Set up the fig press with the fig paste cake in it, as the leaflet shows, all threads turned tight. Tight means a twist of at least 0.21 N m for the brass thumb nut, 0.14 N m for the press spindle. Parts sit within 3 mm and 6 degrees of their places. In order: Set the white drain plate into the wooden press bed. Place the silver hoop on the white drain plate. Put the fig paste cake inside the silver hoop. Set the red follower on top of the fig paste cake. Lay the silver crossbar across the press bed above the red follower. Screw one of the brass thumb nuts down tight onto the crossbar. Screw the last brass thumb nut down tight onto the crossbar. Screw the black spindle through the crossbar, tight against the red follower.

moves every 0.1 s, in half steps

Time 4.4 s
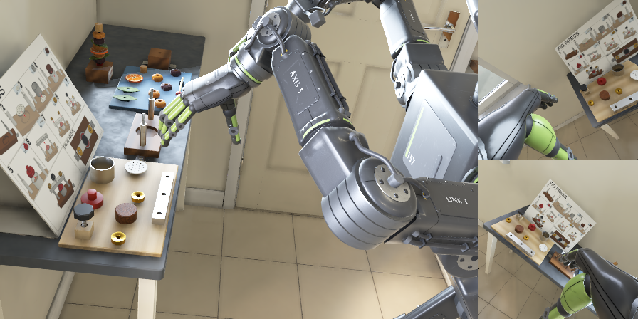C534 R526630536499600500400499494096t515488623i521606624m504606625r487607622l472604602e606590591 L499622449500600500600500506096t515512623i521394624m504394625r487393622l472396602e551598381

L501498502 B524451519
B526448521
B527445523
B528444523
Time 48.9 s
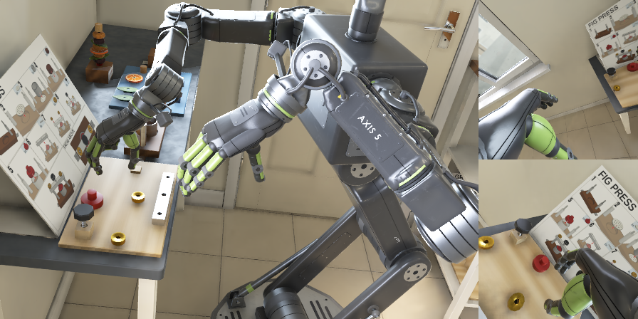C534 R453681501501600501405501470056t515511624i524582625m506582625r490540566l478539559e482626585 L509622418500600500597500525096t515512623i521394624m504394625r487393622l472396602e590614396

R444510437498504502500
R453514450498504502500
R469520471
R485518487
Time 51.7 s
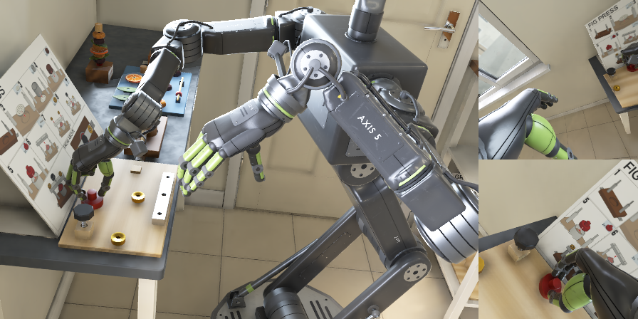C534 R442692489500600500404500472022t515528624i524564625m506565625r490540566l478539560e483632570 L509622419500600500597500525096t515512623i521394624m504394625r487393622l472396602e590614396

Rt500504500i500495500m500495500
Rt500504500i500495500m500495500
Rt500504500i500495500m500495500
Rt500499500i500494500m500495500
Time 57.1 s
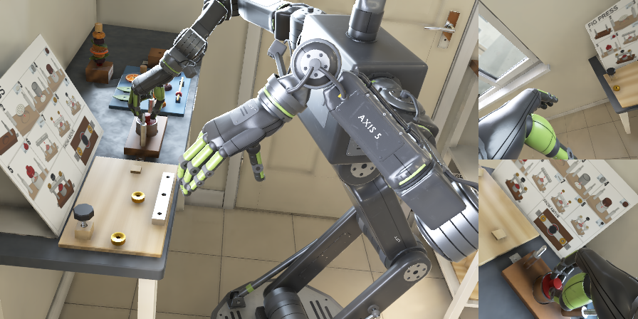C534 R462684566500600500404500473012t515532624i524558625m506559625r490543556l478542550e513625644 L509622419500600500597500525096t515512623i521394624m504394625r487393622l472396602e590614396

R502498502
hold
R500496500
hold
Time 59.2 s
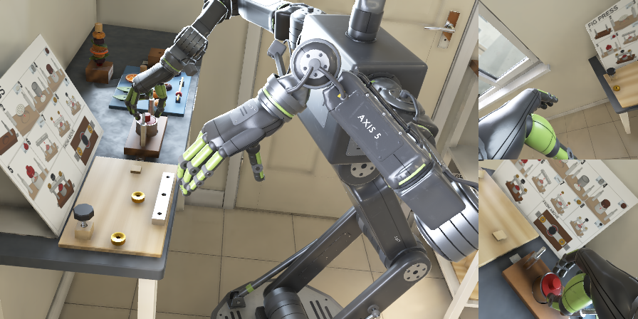C534 R463682566500600500404500473036t515521624i524572625m507573625r490541565l478540559e513624644 L509622419500600500597500525096t515512623i521394624m504394625r487393622l472396602e590614396

R546462478500504500500l501499501
R563470462500508500500
R564480448500508500500
R550492433500508500500
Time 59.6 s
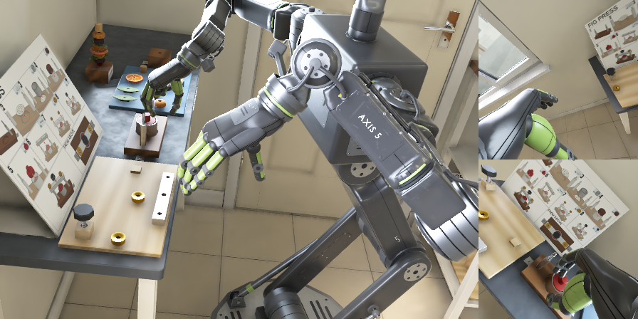C534 R474675558500600500403500477036t515521624i524572625m507573625r490540566l479539559e508623640 L509622419500600500597500525096t515512623i521394624m504394625r487393622l472396602e590614396

R529504419500510500500
R514514408500512500500e414514391
R506518403502512500500
R505518401500510502500
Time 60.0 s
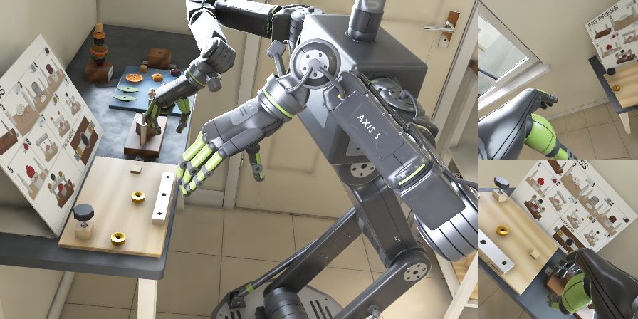C534 R479678538500600500401500486036t515521624i524572625m507573625r490540566l479539559e491626617 L509622419500600500597500525096t515512623i521394624m504394625r487393622l472396602e590614396

R507520401500510502500
R506520403500512500500
R505520401498512500500e475508380
R504520403498510502500e484492385
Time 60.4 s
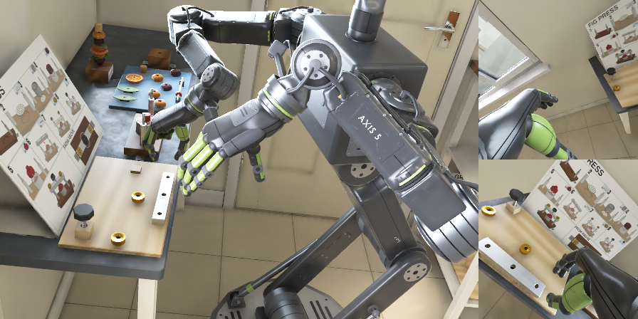C534 R480683515500600500400500495036t515521624i524572625m507573625r490540566l479539559e483630590 L509622419500600500597500525096t515512623i521394624m504394625r487393622l472396602e590614396

R504520409500510502500e493488392
R503522425500508500500e500486410
R502524452498506500500e503496444
R502520478
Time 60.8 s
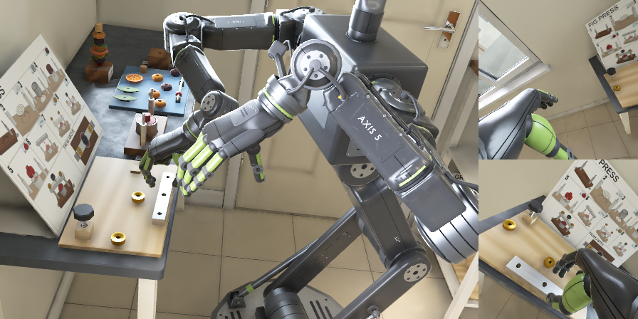C534 R481688499500600501400500501036t515521624i524572625m507573625r490540566l479539559e483628571 L509622418500600500597500525096t515512623i521394624m504394625r487393622l472396602e590614396

R504510496
R502500502
hold
hold
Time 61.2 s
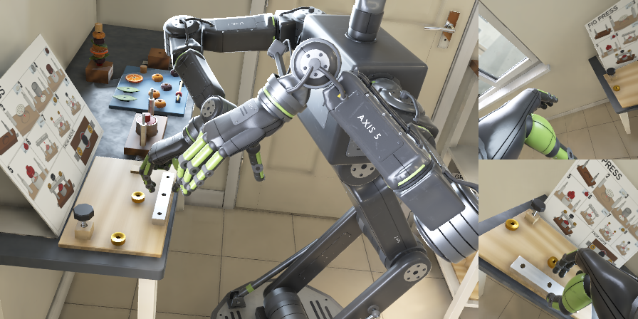C534 R481690498500600500400500501036t515521624i524572625m507573625r490540566l479539559e483629569 L509622419500600500597500525096t515512623i521394624m504394625r487393622l472396602e590614396

R502510498
R502522496
R502526500
R502522502
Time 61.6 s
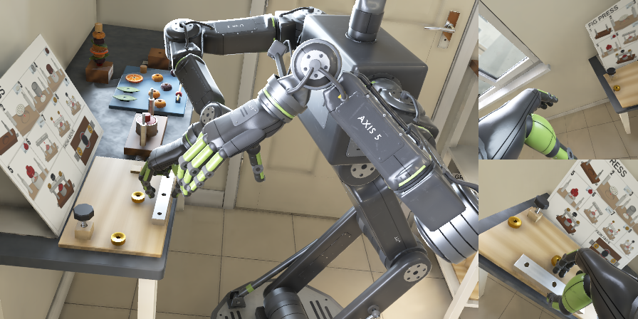C534 R481694497500600500400500501036t515521624i524572625m507573625r490540566l479539559e484631569 L509622418500600500597500525096t515512623i521394624m504394625r487393622l472396602e590614396

R502512502
hold
hold
hold
Rt500505500i500495500m500495500
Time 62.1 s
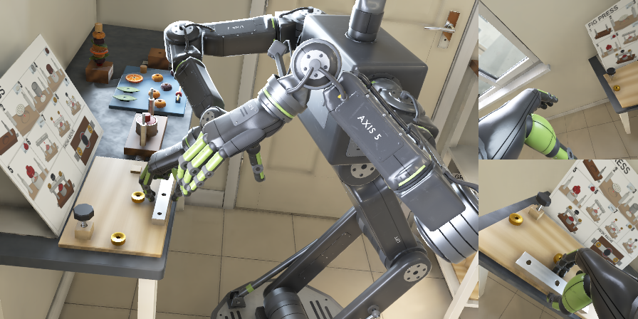C534 R481696497500600500400500501036t515521624i524572625m507573625r490540566l479539559e484632568 L509622419500600500597500525096t515512623i521394624m504394625r487393622l472396602e590614396

hold
Rt500505500i500495500m500495500
Rt500505500i500495500m500495500
Rt500499500i500495500m500495500
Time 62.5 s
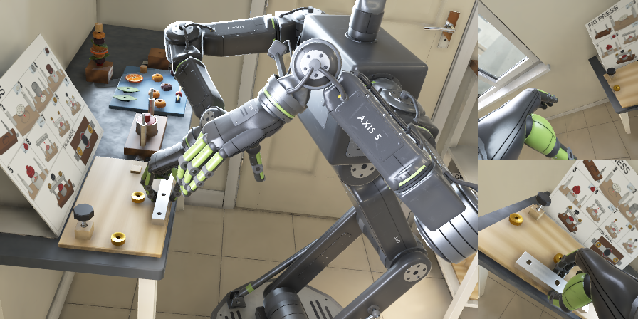C534 R481696497500600500400500501026t515526625i524567626m507567625r490540566l479539559e484632568 L509622419500600500597500525096t515512623i521394624m504394625r487393622l472396602e590614396

Ri499500500m500498500
Rt501509498i499496499m499498499
Rt502519495i499494498m499496498r500500497l500500498
Rt502524493i499490497m499493497l501500497
Rt502521494m500492497r500500497
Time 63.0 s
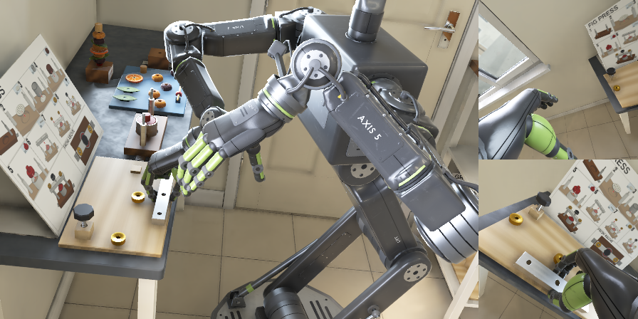C534 R481696497500600500400500501023t515528624i524566626m506566625r490540564l479539558e484632568 L509622419500600500597500525096t515512623i521394624m504394625r487393622l472396602e590614396

Ri498488496m500491496r500500497l501501497
Rr500500497
Rr500500497l500500498
Ri499489497r500500497l500500498
hold
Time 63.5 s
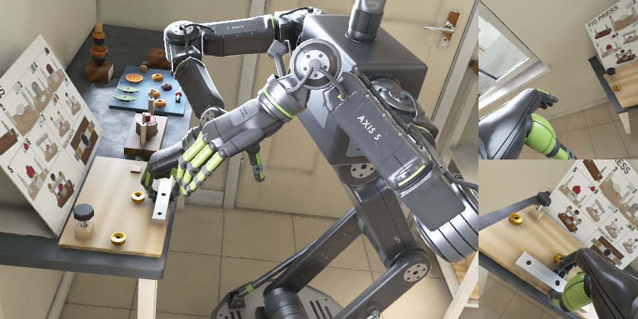C534 R481696497500600500400500501023t515528624i523565625m506565625r490540560l479540554e484632568 L509622419500600500597500525096t515512623i521394624m504394625r487393622l472396602e590614396

R501488506r500501497l500501498
R499470512
R494454529
R489446553r500501499l500501499
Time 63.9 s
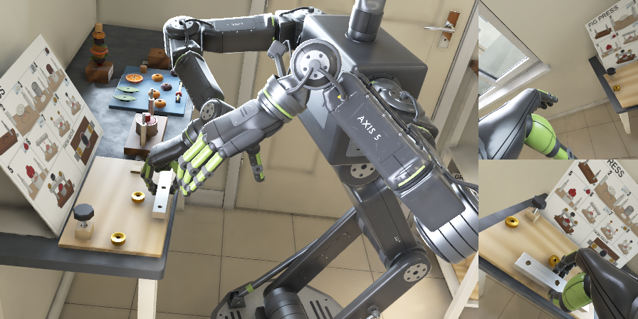C534 R480691500500600500400500501023t515528624i524565625m506565625r490540557l479541552e483629572 L509622418500600500597500525096t515512623i521394624m504394625r487393622l472396602e590614396

R482446574
R481446584
R479446586r499502499
R479448586
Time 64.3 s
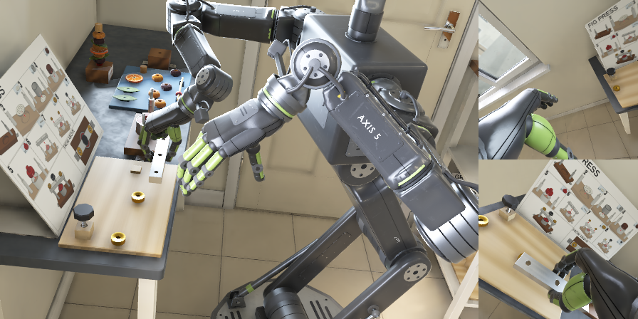C534 R476679517500600500400500501023t515528624i524565625m506565625r490542556l478541551e482621590 L509622419500600500597500525096t515512623i521394624m504394625r487393622l472396602e590614396

R479448584
R481448584
R480450588
R478454590
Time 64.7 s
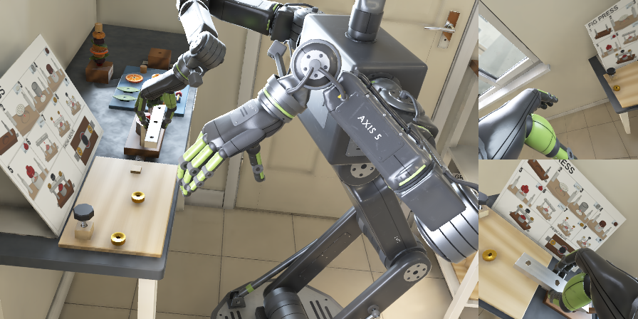C534 R470669535499600500400499501023t515528624i524565625m506565625r490543556l478541551e488615612 L509622419500600500597500525096t515512623i521394624m504394625r487393622l472396602e590614396

R478466592
R478478594502500498500
R478490592
R480498588
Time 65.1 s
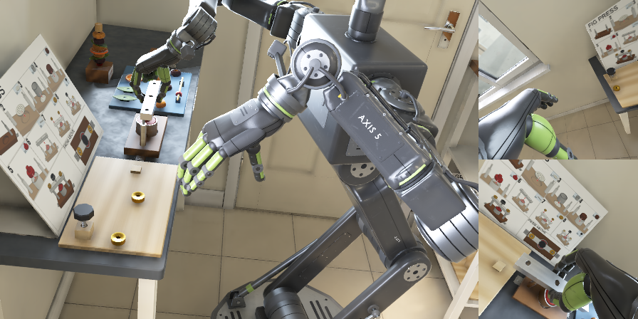C534 R465664556500600500400500501023t515528624i524565625m506565625r490543556l478541551e500614632 L509622419500600500597500525096t515512623i521394624m504394625r487393622l472396602e590614396

R484508570
R490518543
R496518520
hold
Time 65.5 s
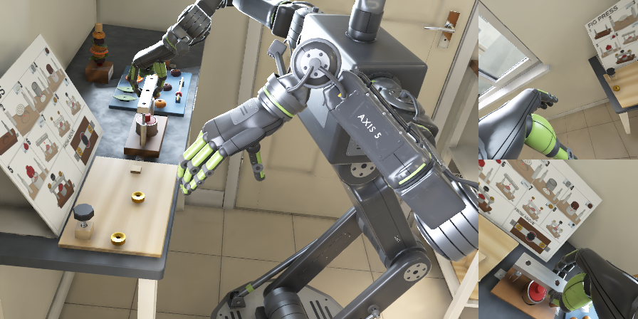C534 R462667567500600500400500501023t515528624i524565625m506565625r490543556l478541551e508617640 L509622419500600500597500525096t515512623i521394624m504394625r487393622l472396602e590614396

hold
hold
hold
R502498502
hold
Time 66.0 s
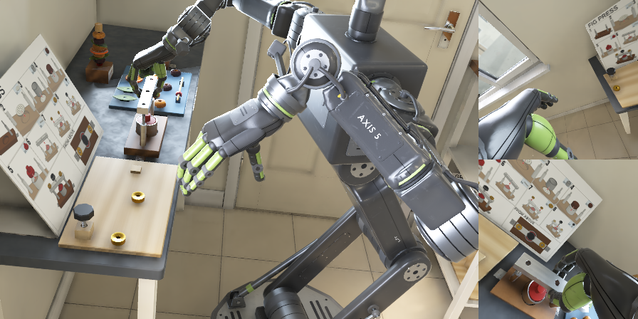C534 R462667566500600501400500501023t515528624i524565625m506565625r490543556l478541551e508617640 L509622419500600500597500525096t515512623i521394624m504394625r487393622l472396602e590614396

R502500500498500500500
R502502500
R504502500
R504502500
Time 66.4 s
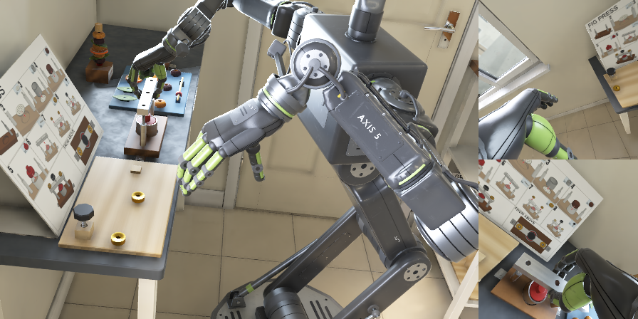C534 R462668566500600500400500501023t515528624i524565625m506565625r490543556l478541551e508617640 L509622419500600500597500525096t515512623i521394624m504394625r487393622l472396602e590614396

R504504500
R502508502
R502508502
R502508502
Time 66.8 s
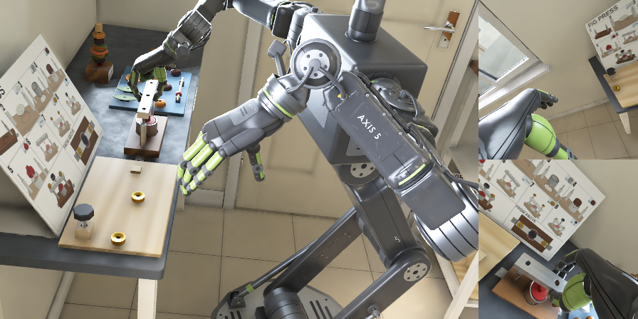C534 R462670566500600500400500501023t515527624i524565625m506565625r490543556l478541551e508618640 L509622419500600500597500525096t515512623i521394624m504394625r487393622l472396602e590614396

R502508500
R502508500
R500508502
R502508502
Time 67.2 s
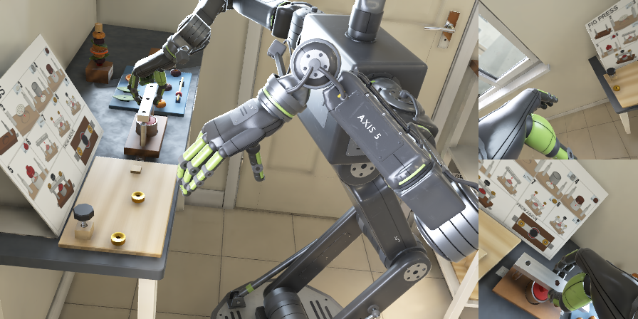C534 R462673566500600500400500501023t515527624i524565625m506565625r490543556l478541551e508619640 L509622419500600500597500525096t515512623i521394624m504394625r487393622l472396602e590614396

R502508502
R502508500
R502506500
R502506500
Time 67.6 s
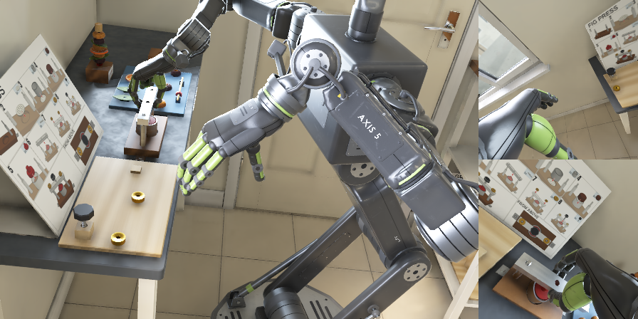C534 R462675566500600500400500501023t515527624i524565625m506565625r490543556l478541551e508620640 L509622419500600500597500525096t515512623i521394624m504394625r487393622l472396602e590614396

R502508502
R502508502
R502506502
R502504502
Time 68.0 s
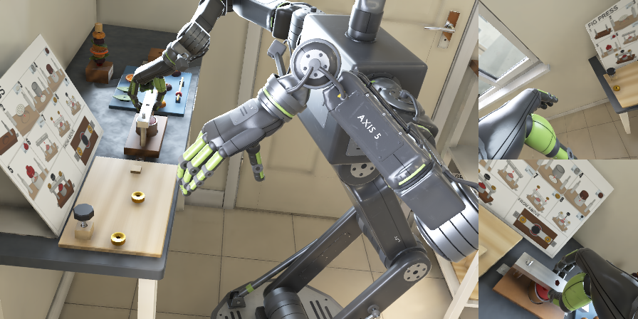C534 R462677566500600500400500501023t515527624i524565625m506565625r490543556l478541551e508621640 L509622419500600500597500525096t515512623i521394624m504394625r487393622l472396602e590614396

hold
hold
R502498502
hold
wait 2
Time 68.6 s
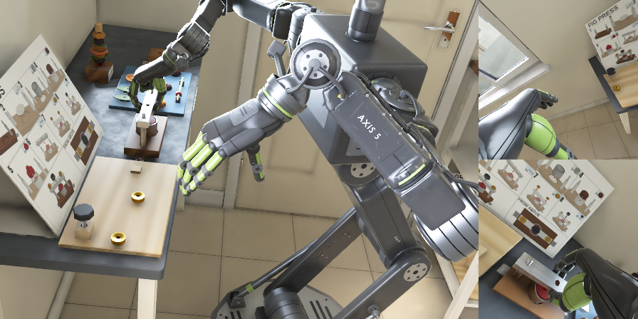C534 R462678566500600500400500501023t515527624i524565625m506565625r490543556l478541551e508621640 L509622419500600500597500525096t515512623i521394624m504394625r487393622l472396602e590614396

hold
R500498500
Rt501512497i499494498m500496499
Rt500501500i500499500m500499500
R502498502t500498500i500502500m500502500
Rt500496500i500504500m500504500
Rt500493500i500508500m500508500r500499502l500500502
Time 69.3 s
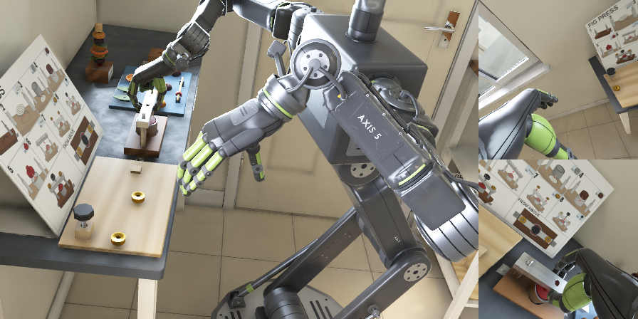C534 R462677566500600500400500501028t515525625i524567625m507567625r490543556l478541551e508621640 L509622419500600500597500525096t515512623i521394624m504394625r487393622l472396602e590614396

Ri500507500r500500504
Rt500496500r500499503l501498505
Rt500499500r500498506l500499503
hold
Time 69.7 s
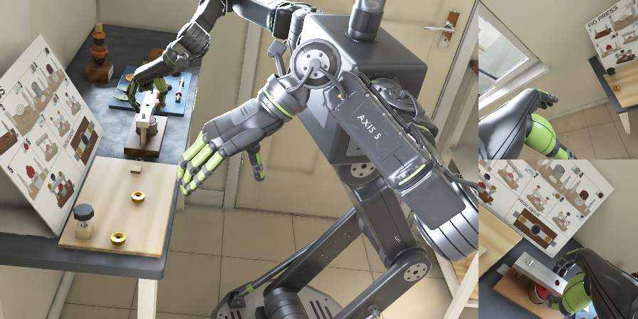C534 R462677566500600500400500501040t515519625i524574625m507574625r490541561l478540555e508621640 L509622419500600500597500525096t515512623i521394624m504394625r487393622l472396602e590614396

Rr500499505l500500502
Rr500500502
Rr500500502
R502488502l501500502
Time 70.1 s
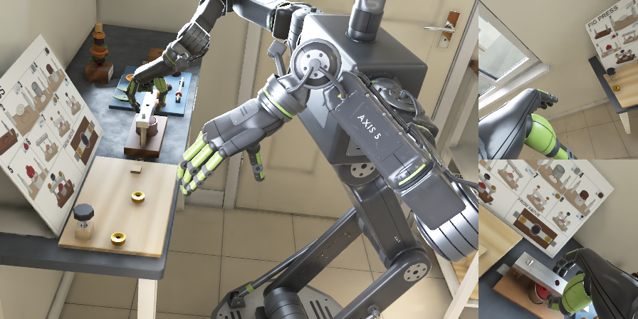C534 R462678566500600500400500501040t515519625i524574625m507574625r490540565l478540557e508621640 L509622419500600500597500525096t515512623i521394624m504394625r487393622l472396602e590614396

R502466502
R502450502
R502452500l500499501
R502466502
